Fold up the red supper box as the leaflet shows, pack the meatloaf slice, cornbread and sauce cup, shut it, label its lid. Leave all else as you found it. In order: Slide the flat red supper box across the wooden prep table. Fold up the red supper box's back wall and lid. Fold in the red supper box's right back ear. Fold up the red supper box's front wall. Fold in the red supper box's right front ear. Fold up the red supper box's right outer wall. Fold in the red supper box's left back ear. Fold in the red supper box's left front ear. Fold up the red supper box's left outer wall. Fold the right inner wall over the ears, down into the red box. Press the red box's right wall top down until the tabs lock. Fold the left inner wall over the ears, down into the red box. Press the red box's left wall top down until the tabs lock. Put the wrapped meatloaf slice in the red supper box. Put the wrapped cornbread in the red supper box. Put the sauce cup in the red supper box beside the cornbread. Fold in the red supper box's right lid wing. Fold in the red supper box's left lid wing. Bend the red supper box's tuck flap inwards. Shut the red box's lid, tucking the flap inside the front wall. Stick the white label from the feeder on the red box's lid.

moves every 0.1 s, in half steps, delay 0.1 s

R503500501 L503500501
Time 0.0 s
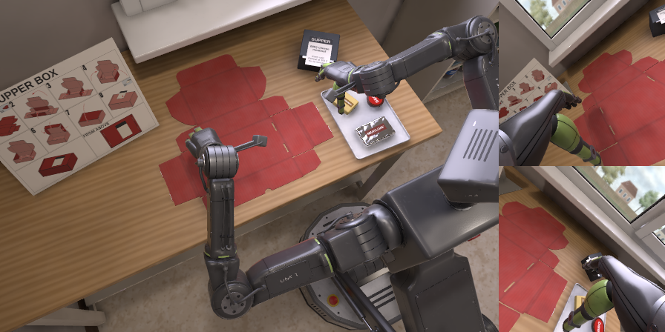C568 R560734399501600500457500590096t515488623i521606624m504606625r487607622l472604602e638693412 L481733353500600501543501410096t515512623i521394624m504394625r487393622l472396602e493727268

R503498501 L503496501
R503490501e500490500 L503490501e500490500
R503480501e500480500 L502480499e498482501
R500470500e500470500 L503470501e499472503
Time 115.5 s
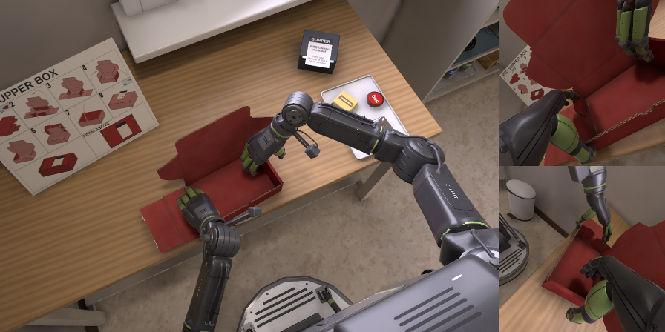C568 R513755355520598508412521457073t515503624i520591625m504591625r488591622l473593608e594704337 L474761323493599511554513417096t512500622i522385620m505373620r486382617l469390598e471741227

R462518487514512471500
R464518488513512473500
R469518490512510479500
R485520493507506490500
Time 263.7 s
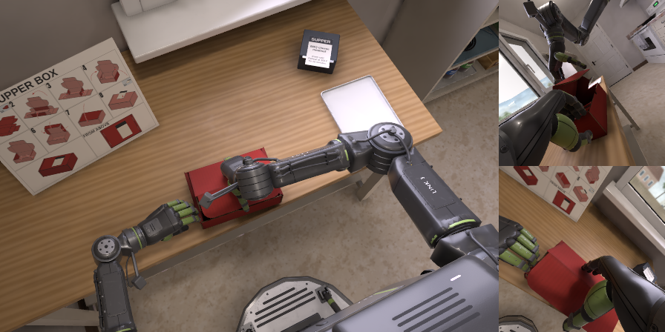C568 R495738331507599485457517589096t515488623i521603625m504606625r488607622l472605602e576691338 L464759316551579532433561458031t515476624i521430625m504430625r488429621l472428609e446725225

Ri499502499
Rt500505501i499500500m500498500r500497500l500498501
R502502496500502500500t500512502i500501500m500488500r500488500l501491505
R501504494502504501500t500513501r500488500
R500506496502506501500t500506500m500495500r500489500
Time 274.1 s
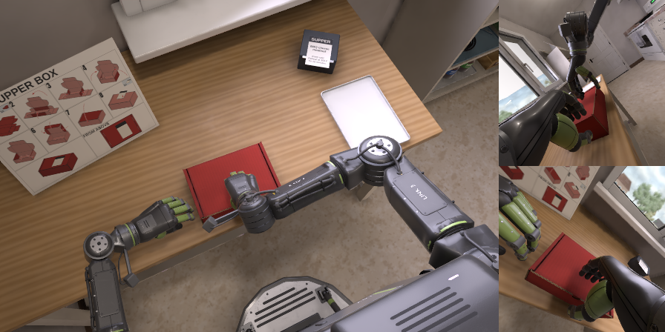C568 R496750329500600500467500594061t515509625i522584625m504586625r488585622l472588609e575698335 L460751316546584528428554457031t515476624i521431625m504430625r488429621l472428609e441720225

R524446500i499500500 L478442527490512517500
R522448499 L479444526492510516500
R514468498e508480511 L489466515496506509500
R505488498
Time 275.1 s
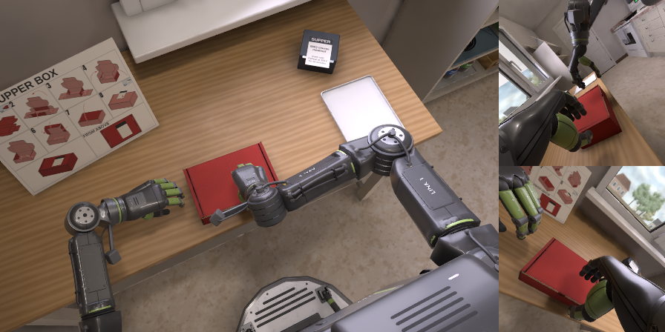C568 R500740329500600500467500594061t515509625i521584625m504584626r488585622l472588609e578694338 L455741321539590520420544460031t515476624i521431625m504430625r488429621l472428609e438713235

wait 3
Ri500501501m500501500
Rt499495500i501507501m500504500r500493499l501498500
Rt499488500i502514501m501511501r500473488l503481500
Rt500482499i502515499m502517500r501460469l506458486
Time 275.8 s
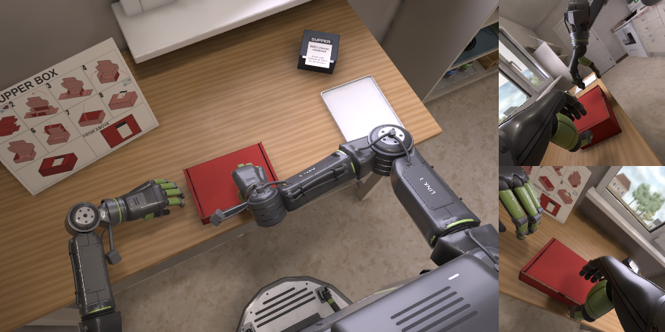C568 R500740329500600500467500594066t515506625i521589626m504587626r488581621l473586609e578694338 L456740321539590520420544460031t515476624i521431625m504430625r488429621l472428609e437713234

Rt500484498i502514498m502518500r502464455l506454462
Rr502482458l504472453
Rl500492466
Rm500501499l500501488
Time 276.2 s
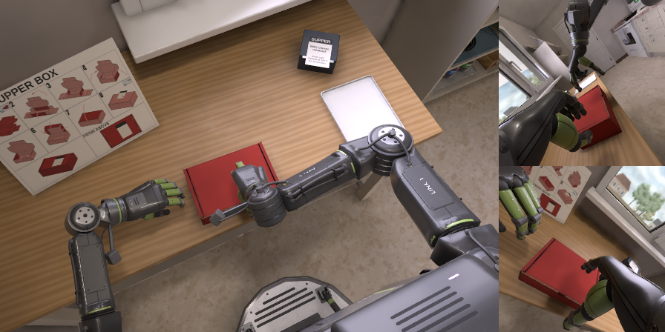C568 R500740329500600500467500594096t515489623i523605624m506606626r490540572l479537568e578694338 L456740321539590520420544460031t515476624i521431625m504430625r488429621l472428609e437713234

Rr500501497l501500498
R510496511504502502500t500513501i500488501m500491499r500500498l501501498 L503496504499500502500t500496500i500504500m500504500r500504500l500505500
R531486547515506505500t500516501i500485501m500488500r500500499 L504488511497500507500
R550478578523510507500i500487500m500487500l500501498 L505480518495500511500t500496500i500504500m500504500r500504500
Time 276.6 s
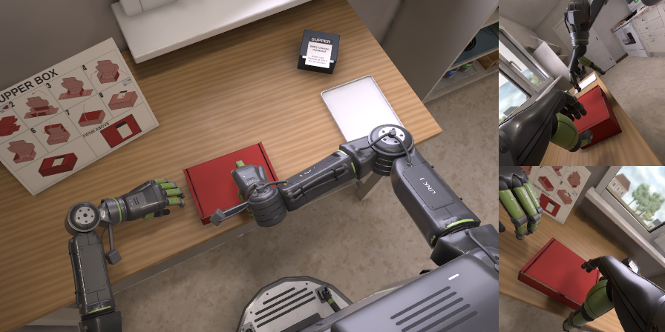C568 R502739331499600502468498595090t515495624i523598626m506601625r490540566l479538561e582693339 L455740322538591519419542459027t515474624i521432625m504432625r488431621l472430609e437712236

R558474589527512508500t500511500i500489500m500487501 L508478521494500513500t500494499m500501500r500503500
R558474589527512508500t500514500i500488500m500488500e563476516 L508478521494500513500t499499500m500501500
R555476585527512508500t500515500i500488500m500488500e560476513 L506480520494500513500t500495499i499503500m500501500
R555480585528514506500t500512500i500489500m500488500e556482508 L504480520494500513500t500502500i499500500
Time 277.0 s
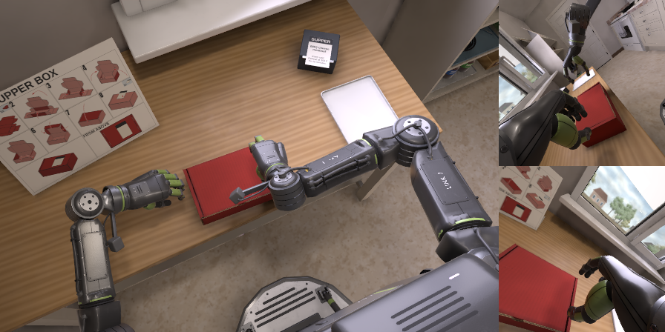C568 R513734352495597523477477595057t515512624i523582626m506585625r490540566l479539560e596688343 L456736326529594515416533458020t515470624i521435625m504435625r488435621l472432609e436709241

R554490587528514502500t500509500i500490500m500488500 L507480519495500511500
R555496590529516500500t500502500i500495500m500493500 L506480520495500511500t500503501i500499500
R553500589529516500500t500502500i500496500m500495500 L506480520494500513500
R553502591529516500500m500499500e525498498 L506480520494500513500
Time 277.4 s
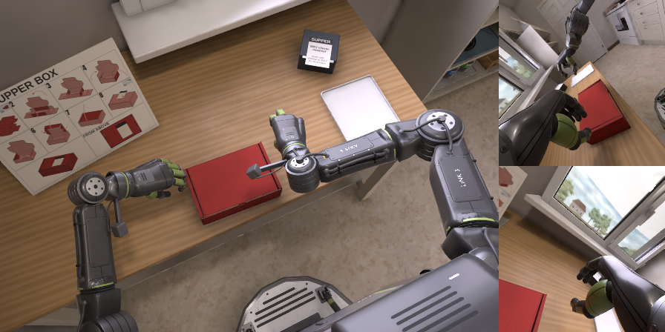C568 R526731375497589545489455589036t515521624i523572625m506572625r490540566l479539560e605687343 L457731331520598510413522456021t515472624i521435625m504435625r488435621l472432609e436705248

R553502591529518500500t501508498i500495499m500495498r500500498l500500498e522496499 L506480520495500511500
R553500589529518500500t500502500i500499500m500498500r500500499l500500499e517504497 L506480520495500511500
R553502589529516500500t501509498i500495499m500495499r500500498l500500499e512508497 L504480520494500513500
R553502589529516500500t500499500i500501500m500501500r500500501l500500501e508508497 L504480520494500513500
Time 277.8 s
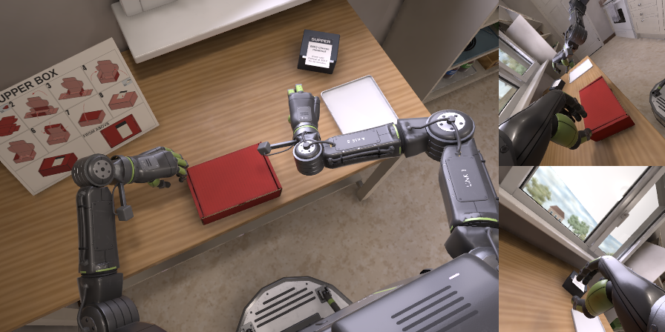C568 R536731393504579561499439579029t515525624i523569625m506569625r490540565l479539559e609687343 L458727335512599506411513456021t515472625i521435625m504435625r488435621l472432609e437701254

R552502588529516500500t500498500m501501500e499512497 L507480519494500513500
R551502590530516501500t499495501i500503501e490512498 L507478519495500511500
R551502590530516501500m500501501 L504482520495500511500
R543500573524514500500 L503484517496500509500
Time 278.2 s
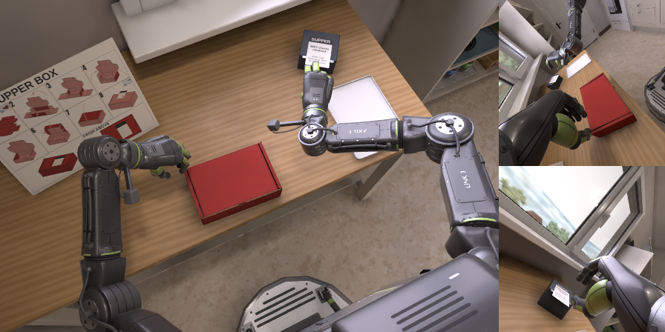C568 R548732414512564576508423564030t515524624i523570625m507570625r490540566l478539560e608690342 L458723340503600501411504455021t515472625i521435625m504435625r488435621l472432609e439696261

R524502538513508500500 L503490508497500505500
hold
hold
hold
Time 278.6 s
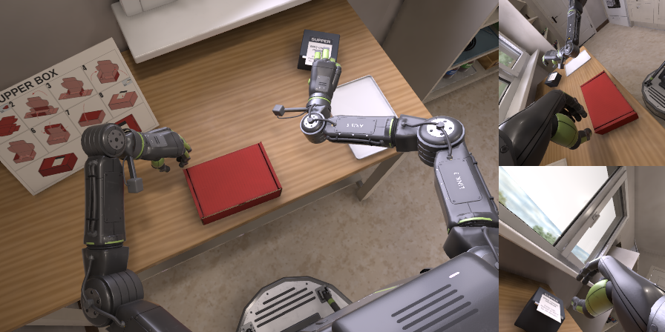C568 R553731422516557580511418556032t515523624i523570626m506570625r490540566l478539560e606692342 L458721342500600500411500455021t515472625i521435625m504435625r488435621l472432609e440694263

hold
hold
R499500497
hold
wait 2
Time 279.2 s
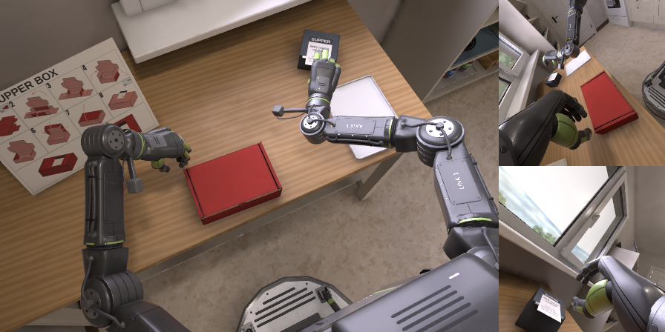C568 R552732422516557580511418556032t515523624i523570626m506570625r490540566l478539560e606692342 L458721342500600500411500455021t515472625i521435625m504435625r488435621l472432609e440694263

R501502498 L501504498
R501512498e497512501 L499514497e496508498
R499528497e497528501 L501528498e496524498
R499542497e498542499 L502542496e500540500
R501550498e496548498 L501550498e503546499
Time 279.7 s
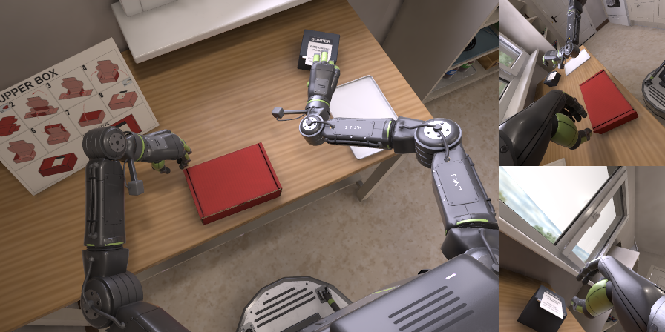C568 R552736422516557580511418557032t515523624i523570626m506570625r490540566l478539560e606697342 L458726342500600500411500455021t515472625i521435625m504435625r488435621l472432609e439699263

R501548498e496546498 L501548498e500544500
R501542498e498542499 L501542498e500542500
R501538498e500540500 L501538498e500540500
R501536498e500538500 L501536498e499538502
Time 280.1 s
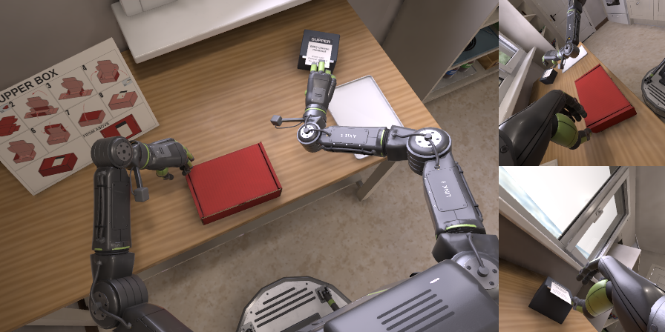C568 R552747422516557580511418556032t515523624i523570626m506570625r490540566l478539560e605707342 L458737342500600500411500455021t515472625i521435625m504435625r488435621l472432609e439709262

R501528498e504534502 L501528498e499536502
R501514498 L501514498
hold
hold
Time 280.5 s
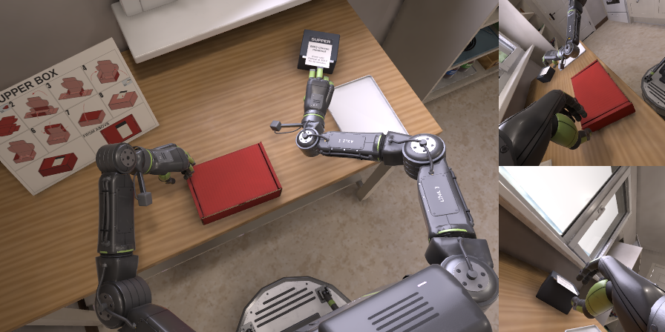C568 R552752422516557580511418556032t515523624i523570626m506570625r490540566l478539560e606712342 L458741342500600500411500455021t515472625i521435625m504435625r488435621l472432609e439714263

hold
hold
R507524528512500499500
R515546558523500498500
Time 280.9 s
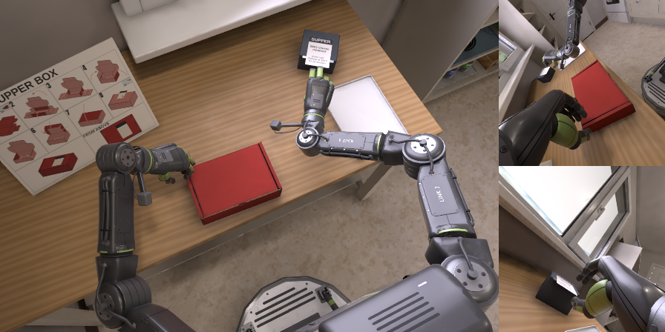C568 R552752423516556581511417555032t515523624i523570626m506570625r490540566l478539560e604713341 L458741342500600500411500455021t515472625i521435625m504435625r488435621l472432609e439714263

R514542560519500498500
R511520547
R509506537503500499500
R510502531
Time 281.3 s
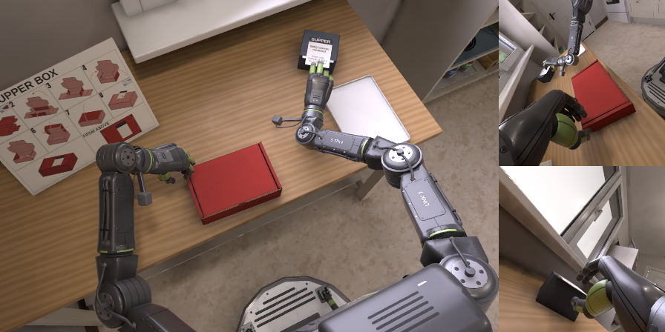C568 R555759435517547586509412546032t515523624i523570626m506570625r490540566l478539560e593720339 L458742342500600500411500455021t515472625i521435625m504435625r488435621l472432609e439714263

R507502528
R505502522
R503500512
hold
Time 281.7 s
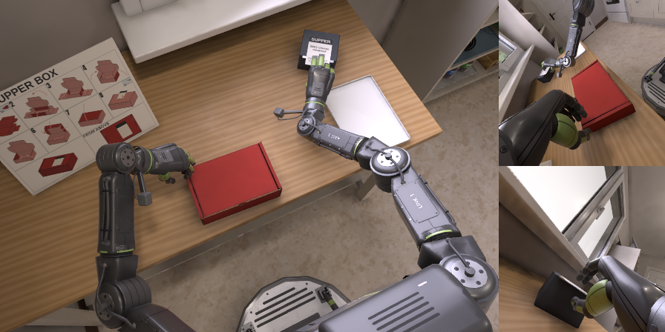C568 R556759441517547587509412546032t515523624i523570626m506570625r490540566l478539560e588721337 L458742342500600500411500455021t515472625i521435625m504435625r488435621l472432609e439714263

hold
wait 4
R503498499
hold
R501498498
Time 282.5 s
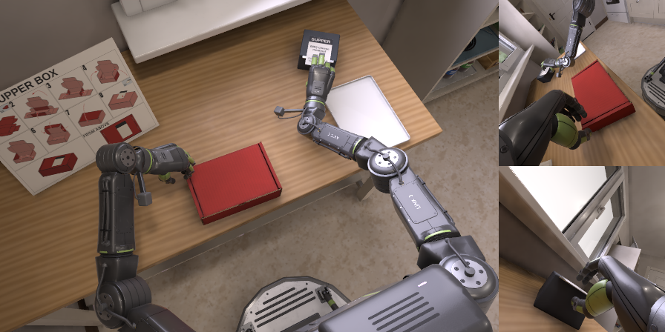C568 R557759442517547587509412546032t515523624i523570626m506570625r490540566l478539560e588721337 L458742342500600500411500455021t515472625i521435625m504435625r488435621l472432609e439714263

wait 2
Rt500505500i500494500m500495500
hold
Ri500494500m500495500
Rt500504501i500493500m500495500
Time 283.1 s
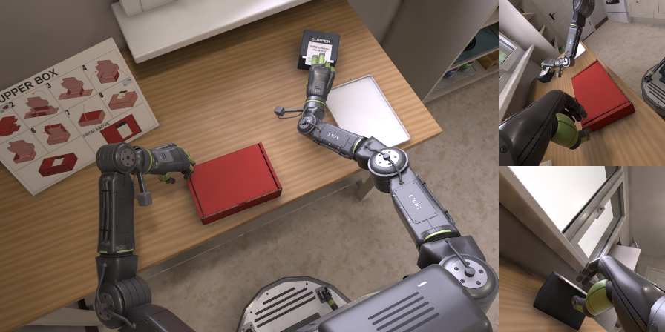C568 R556759442517547587509412546023t515527624i523565626m506566625r490540566l478539560e588721337 L458742342500600500411500455021t515472625i521435625m504435625r488435621l472432609e439714263

Ri500494500m500495500
Rt500504500i500493500m500495500
Rt500506500i500493500m500495500
Rt500506500i500493500m500495500
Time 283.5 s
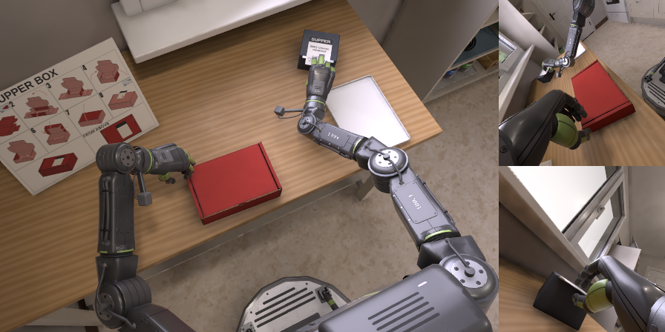C568 R556759442517547587509412546013t515531625i523558626m506560626r490540566l478539560e588721337 L458742342500600500411500455021t515472625i521435625m504435625r488435621l472432609e439714263

Rt500505500i500494499m500495500
Rt500506500i500497499m500494500
Rt500506500m500494500
Rt500506499
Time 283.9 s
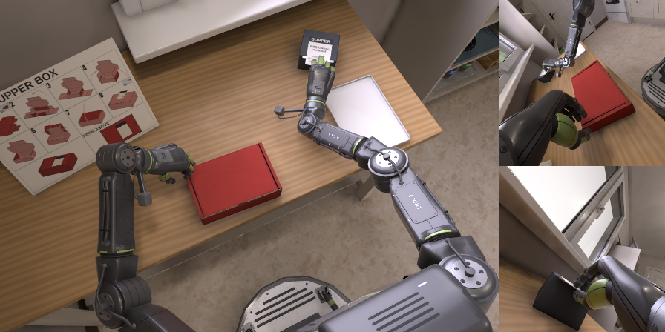C568 R556759442517547587509412546002t515537625i524553626m506554626r490540566l478539560e588721337 L458742342500600500411500455021t515472625i521435625m504435625r488435621l472432609e439714263

Rt501505498i499496499m500498498
Rt501509496i499494498m500497497r500500497l501500497
hold
Rr500500497
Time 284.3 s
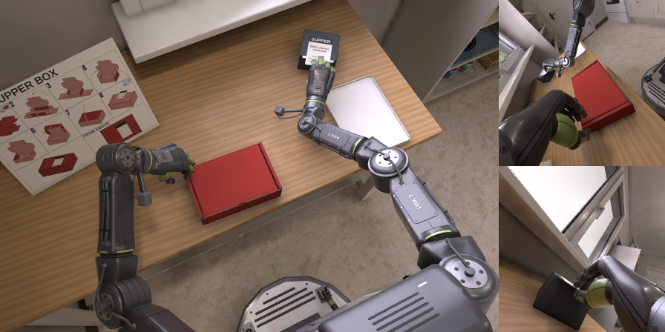C568 R556759442517547587509412546000t515538625i524553626m506553625r490540564l479539558e588721337 L458742342500600500411500455021t515472625i521435625m504435625r488435621l472432609e439714263

Rr500500497l501500497
R501492498t500507498
R500478496r500500497
R500466496r500501497l500501498
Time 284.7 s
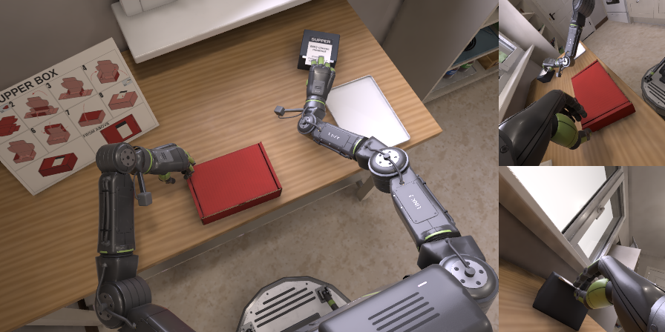C568 R557758442517547587509412546000t515539624i525552626m506553625r490540561l479539555e590720338 L458742342500600500411500455021t515472625i521435625m504435625r488435621l472432609e439714263

R499460493
R499452493e530466516
R502448496r499501499l500501499e528464515
R502446496e527466513
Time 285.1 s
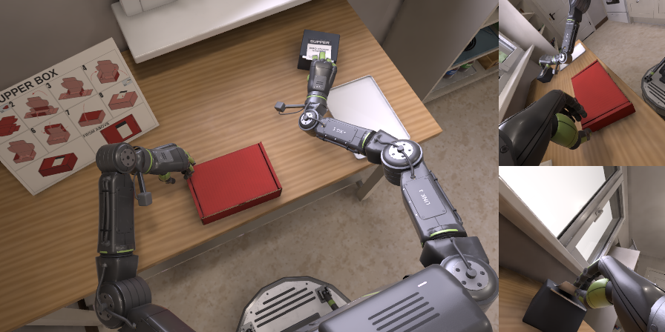C568 R556749441517547587509412546000t515540624i524551625m506553625r490541559l479540553e597713342 L458742341500600500411500455021t515472625i521435625m504435625r488435621l472432609e439714263

R501448494
R500466496
R501486498
hold
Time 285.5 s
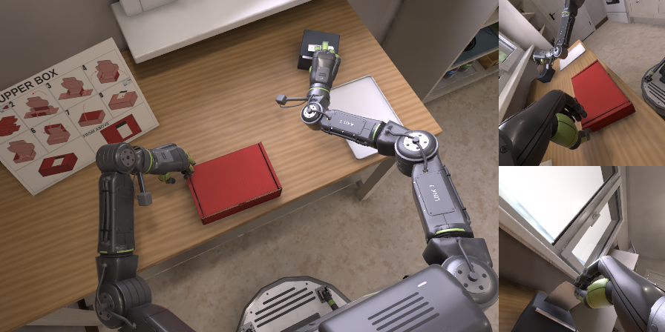C568 R556740440517547587509412546000t515540624i524551625m506553625r490541558l478541553e601709343 L458742342500600500411500455021t515472625i521435625m504435625r488435621l472432609e439714263

hold
R494472466500498500500
R483448432500496500500
R470458413500492500500
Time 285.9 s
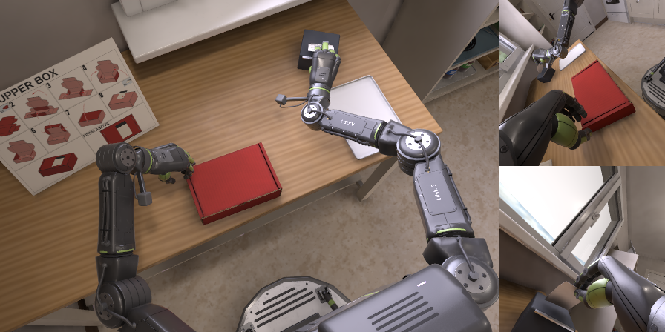C568 R555736435516547587509412546000t515540624i524551625m506553625r490541558l478541553e606706344 L458742342500600500411500455021t515472625i521435625m504435625r488435621l472432609e439714263

R460486406500488500500e524488500
R454498404500486500500e513494500
R453498403502484501500e509496500
R454498404502484501500
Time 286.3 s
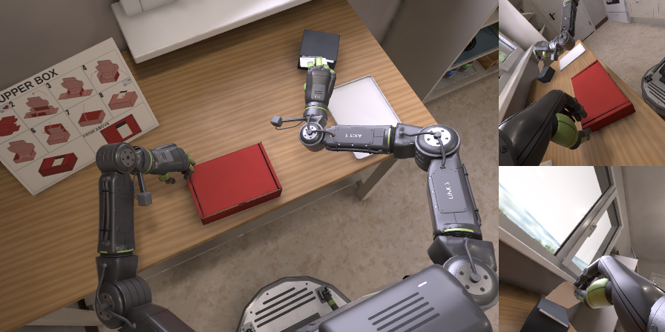C568 R544733412506547588504412547000t515540624i524551625m506553625r490541558l478541553e610704343 L458742342500600500411500455021t515472625i521435625m504435625r488435621l472432609e439714263

R454498404500484500500
R453498401500484500500
R453498401500484500500e478506501
R446502407500484500500e464508501
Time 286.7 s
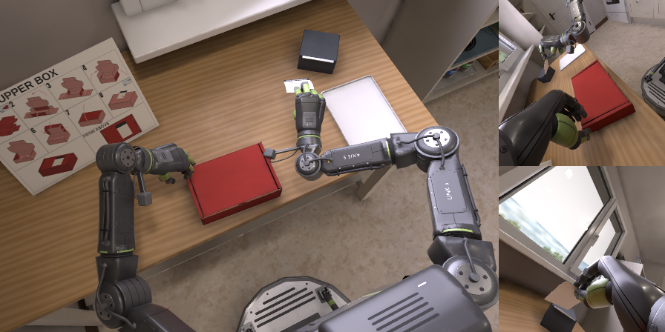C568 R536732394497547588499412547000t515540624i524551625m506553625r490541558l478541553e609705343 L458742342500600500411500455021t515472625i521435625m504435625r488435621l472432609e439714263

R439506412500484500500e456514499
R437510413500484500500e448518498
R437508413500484500500e447520495
R437508413500482500500e454542485
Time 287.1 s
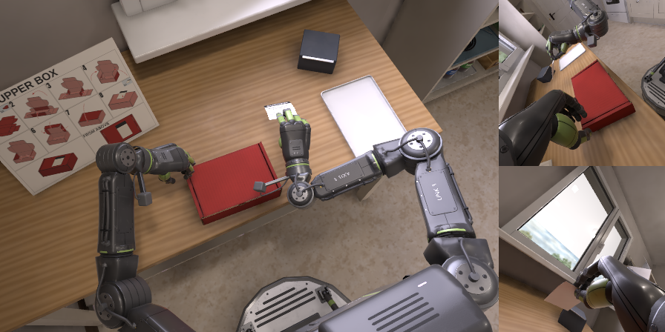C568 R522733375486547587493412547000t515540624i524551625m506553625r490541558l478541553e598709343 L458742342500600500411500455021t515472625i521435625m504435625r488435621l472432609e439714263

R436508415500482500500e461564475
R438508416500484500500e462574467
R438508416500484500500e463576461
R438508416500482500500e462576454
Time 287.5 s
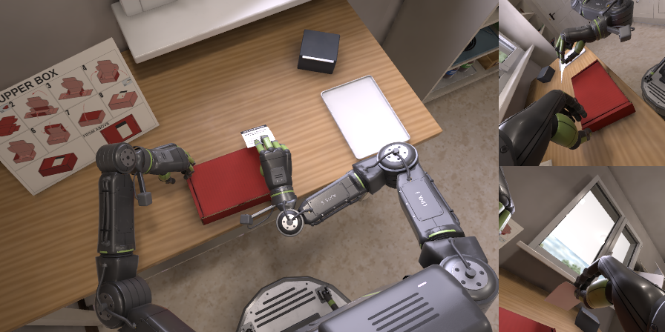C568 R507735356475547585487412546000t515540624i524551625m506553625r490541558l478541553e589724336 L458742342500600500411500455021t515472625i521435625m504435625r488435621l472432609e439714263

R443508423502484501500e467568452
R465504453502490501500e479542468
R490502484
hold
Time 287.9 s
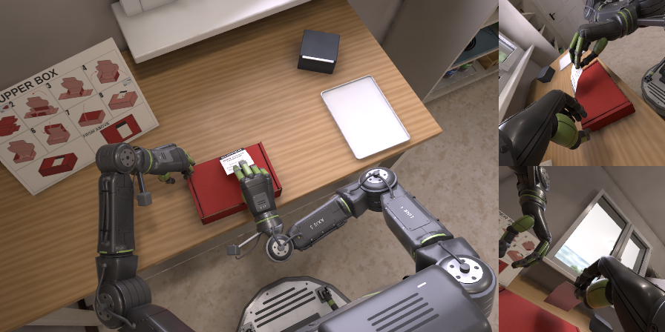C568 R497736343468547582483412544000t515540624i524551625m506553625r490541558l478541553e584734329 L458742341500600500411500455021t515472625i521435625m504435625r488435621l472432609e439714263

hold
hold
hold
R504516491e508518488
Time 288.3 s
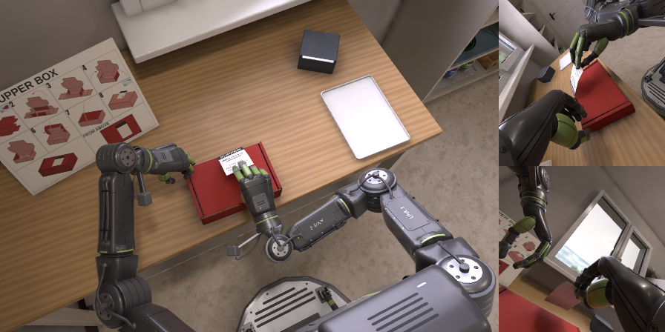C568 R497736343468547582483412544000t515540624i524551625m506553625r490541558l478541553e584734329 L458742342500600500411500455021t515472625i521435625m504435625r488435621l472432609e439714263

R505532485500498500500e514536474
R506534483e517542468
R507530485e514538469
R508532484498500499500
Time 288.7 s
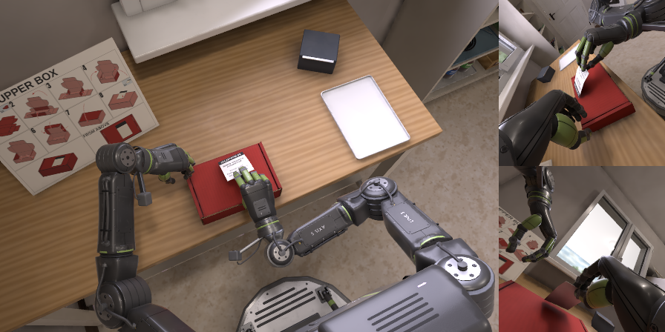C568 R498743340467547582483412544000t515540624i524551625m506553625r490541558l478541553e587742323 L458742341500600500411500455021t515472625i521435625m504435625r488435621l472432609e439714263

R508530482495500497500
R508528484493500497500
R506526487493500497500
R505526489490500498500
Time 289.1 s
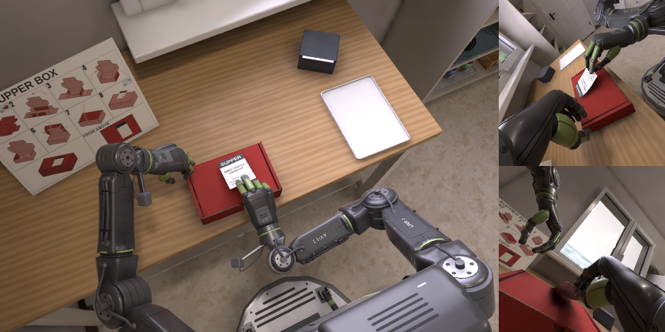C568 R499749337468552580481414548000t515540624i524551625m506553625r490541558l478541553e589745320 L458742342500600500411500455021t515472625i521435625m504435625r488435621l472432609e439714263

R504524491490500498500
R503514495495500497500
hold
hold
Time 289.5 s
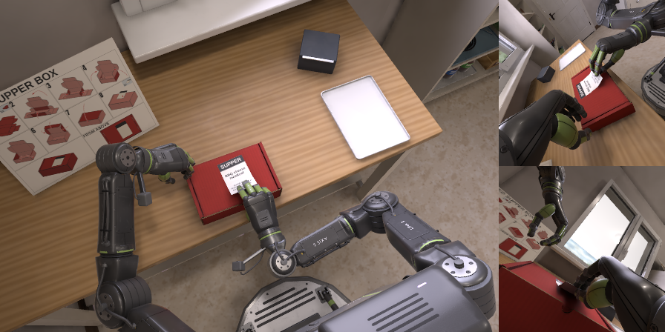C568 R500753336469556577479417552000t515540624i524551625m506553625r490541558l478541553e589747319 L458742342500600500411500455021t515472625i521435625m504435625r488435621l472432609e439714263

hold
R503498499500502500500 L542506513
R502498496500506500500 L584514528
R504500497500506500500i498495499m500499500r500501499 L603518535
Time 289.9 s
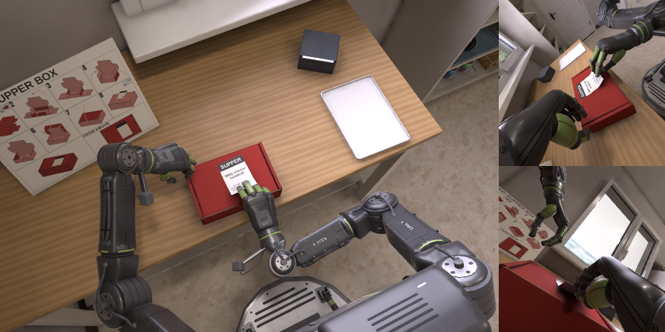C568 R500753335470556577480417552000t515540624i524551625m506553625r490541558l478541553e588747318 L464743344500600500411500455021t515472625i521435625m504435625r488435621l472432609e442715266

R503500499500506500500e495510487 L599516533
R501500498500506500500e495514482 L593516532
R500500496500506500500e495514482 L588520530502500501500
Ri500497498m500497499 L571528522
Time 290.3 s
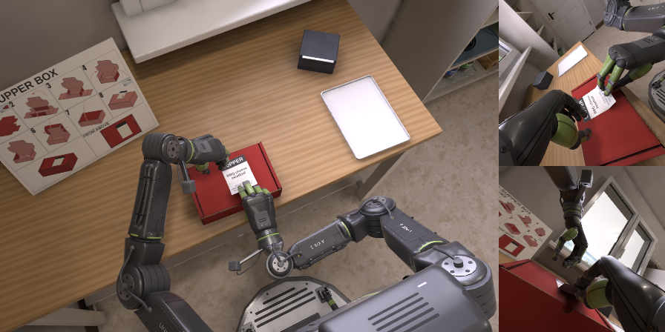C568 R500753335474556578482417553000t514540624i523550626m506553625r490542557l478541552e587749315 L485747351500600500411500455021t515472625i521435625m504435625r488435621l472432609e451718274

L551536515
L526536506
Ri500500499 L509530500
L501524498
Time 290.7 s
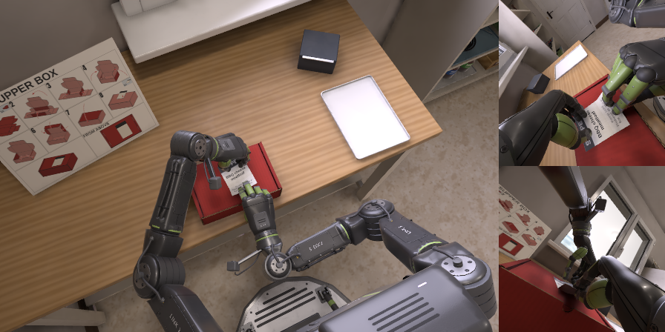C568 R500753335475556579483417553000t514538624i523548625m507553626r490542557l478541552e587750314 L494754354500600500411500455021t515472625i521435625m504435625r488435621l472432609e455722275

L501520498
hold
L499514497t500499500m500499501
Li501498501
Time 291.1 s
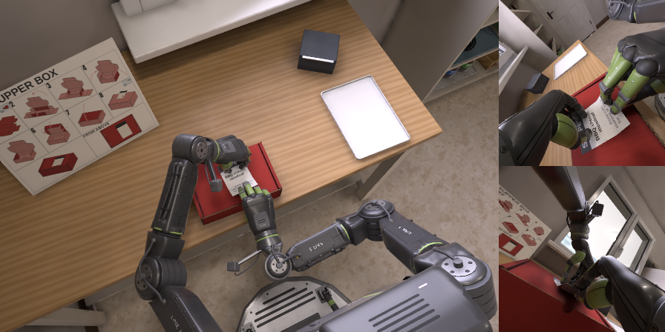C568 R500753335474556579483417553000t514538625i523548625m507552625r490542557l478541552e587750314 L495755354500600501411500455021t515472625i521437625m504436625r488435621l472432609e455722275

Lm500498501
hold
Lt499498500i500497501
R500500500
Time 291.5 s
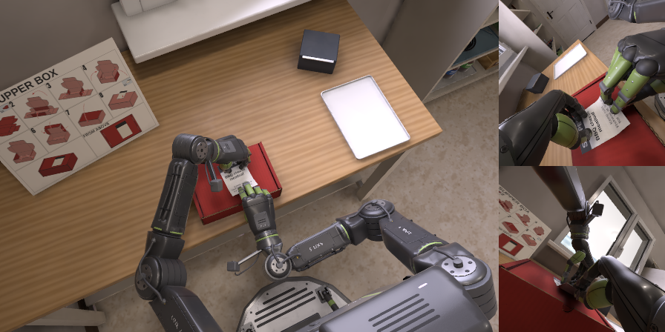C568 R500753335474556579483417553000t514538625i524548625m507551625r490542557l478541552e587750314 L495755354500600501411500455021t515472625i521436625m504436625r488435621l472432609e455722275

Lm499498501
hold
Lt499499499
R500502500
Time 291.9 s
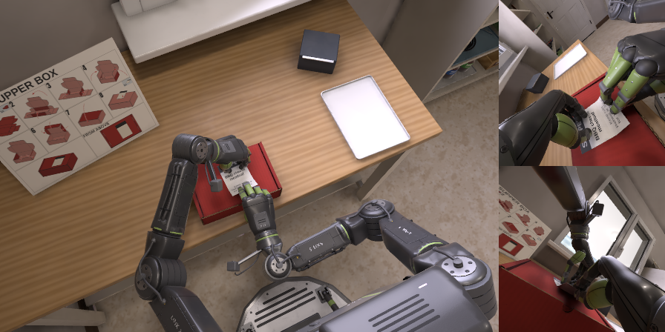C568 R500753335474556579483417553000t514538625i524548625m507551625r490542557l478541552e587750314 L494755354500600501411500455021t515471625i521436625m504435625r488435621l472432609e455722275

Rt502507498m499498499 Li500497501
Rt501504499m500499499 Li500496501m500498501
Rt500501500m501500500
Rt500498500i500502501m501503500 Lt501501501i500495501
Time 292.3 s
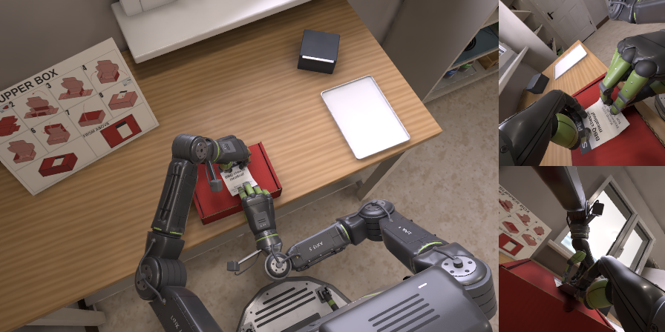C568 R500753335474556579483417553000t514537625i523548625m507551624r490542557l478541552e587750314 L495755354500600501411501455019t514470624i521437625m504436625r488435621l472432609e455723275

Rt500496499i501508502m500505500
Rt500491499i501515501m500511500r500500502l500500502
Rt501477499i500525501m499518501l500500503 Li500495501m501497502
Rt501476499i500520500m500519501r500498506l500500503
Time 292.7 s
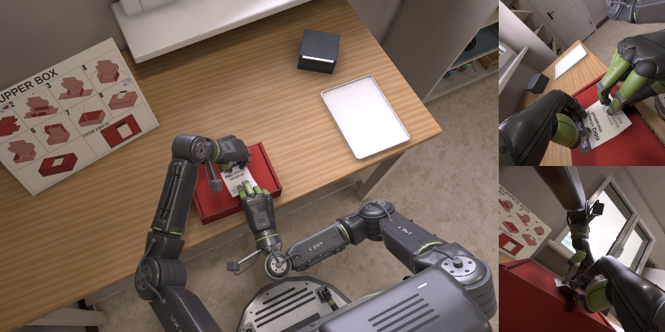C568 R500753335475556579483417553020t514526625i524560626m507562625r490542559l478541554e587750314 L495755354500600501411500455019t515470624i521436625m504436625r488435621l472432609e455722275

R501498498t502480498i500515499r500499505l501498504 Li500495501
Rt502482498m500506500r500500504 Lt500502501
Rt502483499r500500502l501499503
Rr500500502l500500502 Lt500503500
